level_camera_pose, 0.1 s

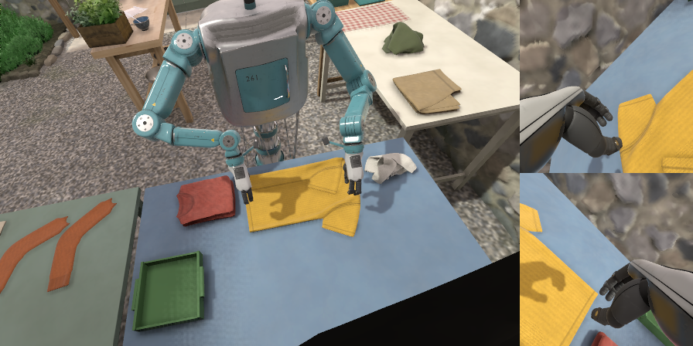R -141 812 511, 1 100 -3, 19 -3 -98, 26, tips 15 27 125, 21 67 125, 4 67 126. L 231 810 520, 1 100 -3, -11 3 99, 32, tips 15 -23 124, 21 -70 125, 4 -71 125. Base. Camera 938, -10 80 60, 99 12 0
R465703378501600497519497402026t500500500i500500500m500500500 L558702380501600497489503599032t500500500i500500500m500500500 B500500500

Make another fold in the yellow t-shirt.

R466703369501600498518498402026 L557703368501600497493503600033m500500501
